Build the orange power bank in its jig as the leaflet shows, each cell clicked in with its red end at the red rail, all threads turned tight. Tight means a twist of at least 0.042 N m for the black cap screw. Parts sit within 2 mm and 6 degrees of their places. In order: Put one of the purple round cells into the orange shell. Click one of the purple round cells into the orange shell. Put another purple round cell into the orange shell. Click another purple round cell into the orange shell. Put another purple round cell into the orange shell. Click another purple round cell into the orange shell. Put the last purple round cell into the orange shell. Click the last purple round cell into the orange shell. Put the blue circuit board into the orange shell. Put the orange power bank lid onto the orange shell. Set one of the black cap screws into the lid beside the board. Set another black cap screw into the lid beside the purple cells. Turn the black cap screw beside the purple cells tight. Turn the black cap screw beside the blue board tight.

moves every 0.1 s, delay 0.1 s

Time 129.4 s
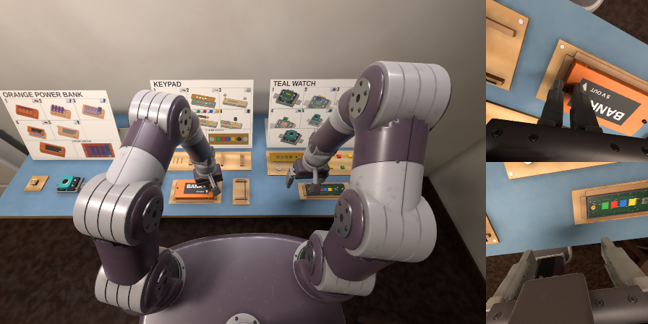C558 R550670332500600500600500507094e547549302 L467692339500600500407500464016e461570314

L500500499500443499500
L500499499500443500500
L500499499500443500500
L500499499500443499500
L500500499500443499500
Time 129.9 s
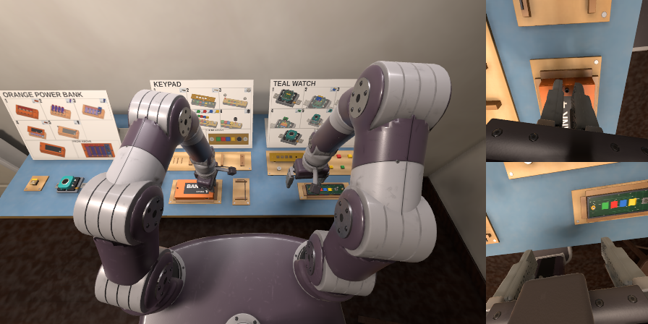C558 R550670332500600500600500507094e547549302 L467692339500600500488500401016e461570314

L499500499500443500500
L500499499500443500500
L500499499500443499500
L500499499500456499500
L499499499500479500500
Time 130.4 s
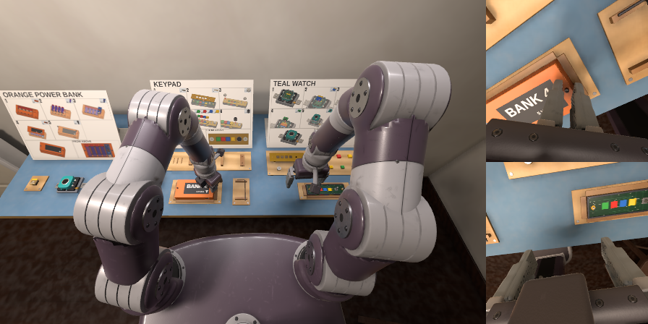C558 R550670332500600500600500507094e547549302 L467692339501600500581499441016e461570314

L499499499500495500485
hold
hold
hold
L500500500500513500500
L500500500500536501500
